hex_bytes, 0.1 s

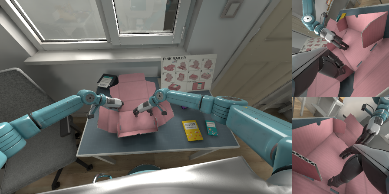R -14 638 333, -1 100 2, -100 -1 -6, 83, tips 15 -2 124, 21 95 126, 5 97 125. L -179 588 359, -4 95 30, -99 0 -14, 0, tips 13 -40 124, 21 -52 126, 4 -52 125. Base. Camera 655, 0 80 60, 100 0 0

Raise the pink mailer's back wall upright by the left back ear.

80080080080080080017280080080080080080080080080085D8008078057A8806FFF800800800800800800800800800800800800
